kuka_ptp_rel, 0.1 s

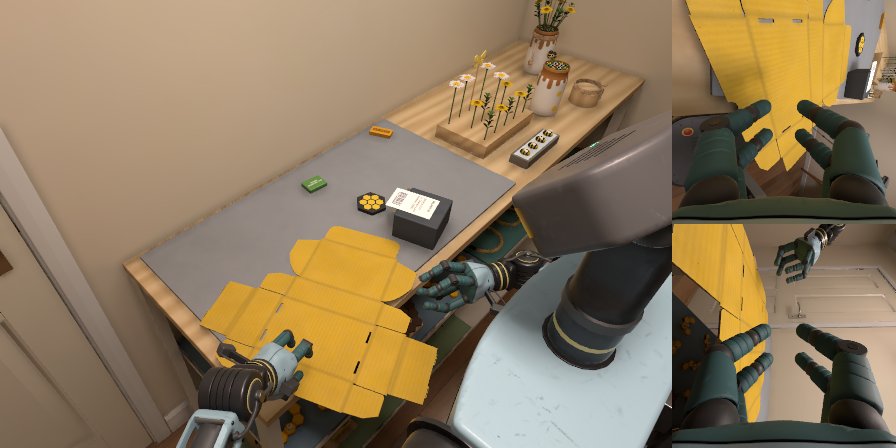R joints -47 31 16 119 -47 58 74, 325 -199 95, 51 86 0, 0 0 100, 25, tips 19 -21 131, 19 20 131, -19 20 131, -19 -21 131. L joints 43 69 -64 130 -101 42 -25, 402 94 97, 25 -66 -71, 12 -70 70, 26, tips 19 21 131, 19 -21 131, -19 -21 131, -19 21 131. Torso joints 678. Base. Camera 40 360 846, 51 -52 -69, -72 -70 0

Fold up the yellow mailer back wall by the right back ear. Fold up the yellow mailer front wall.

R: GRIP(25.9)
L: PTP_REL {A1 -4.50, A2 3.34, A3 1.10, A4 -0.03, A5 13.64, A6 -3.71, A7 -15.32}
L: GRIP(26.1)
